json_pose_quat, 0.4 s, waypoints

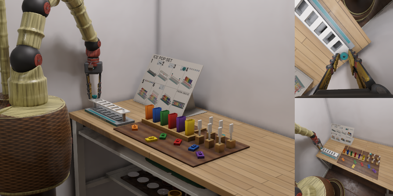R 456 415 93, 0 0 -100, -90 44 0, 34. Base. Camera -292 -1901 767, 40 87 -28, 91 -42 0
{"arm": {"position": [0.456, 0.415, 0.093], "rotation": [0.000, -0.529, 0.848, -0.002], "gripper": 0.034}, "base": [0.000, 0.000, 0.000]}

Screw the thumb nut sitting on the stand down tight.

{"arm": {"rotation": [-0.001, -0.839, 0.544, -0.001]}}
